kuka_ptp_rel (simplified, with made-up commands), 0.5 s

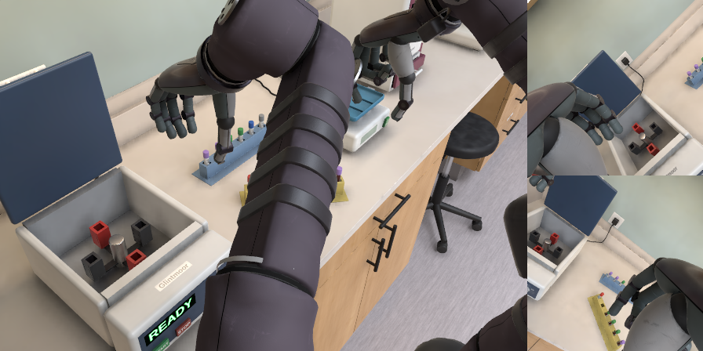R joints 19 -29 23 86 -9 84 -2, 321 -330 475, 0 1 -100, 100 -3 0, 35, tips 15 3 140, 15 71 141, 6 35 80, -9 32 70, -23 31 63. L joints -59 19 6 73 -46 82 51, 455 -103 466, 10 3 -99, -98 16 -9, 57, tips 15 -6 140, 21 -78 141, 4 -78 141, -12 -78 136, -27 -80 121. Torso joints 501. Camera 49 262 868, 48 -59 -65, -77 -64 1

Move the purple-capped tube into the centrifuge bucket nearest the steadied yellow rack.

R: PTP_REL {A1 0.90, A2 7.00, A3 -9.29, A4 2.22, A5 -0.35, A6 -10.40, A7 -7.36}
R: GRIP(18.1)
R: SET_thumb({thumb_x -0.1, thumb_y 7.1, thumb_z -0.1})
R: SET_index({index_x 0.0, index_y -2.8, index_z 0.1})
L: PTP_REL {A1 -0.26, A2 8.08, A3 -0.37, A4 3.78, A5 -5.42, A6 -13.04, A7 3.43}
L: GRIP(50.3)
L: SET_thumb({thumb_x 0.1, thumb_y -3.0, thumb_z 0.1})
L: SET_index({index_x 0.0, index_y 1.4, index_z -0.1})
L: SET_middle({middle_x 0.0, middle_y 0.2, middle_z -0.1})
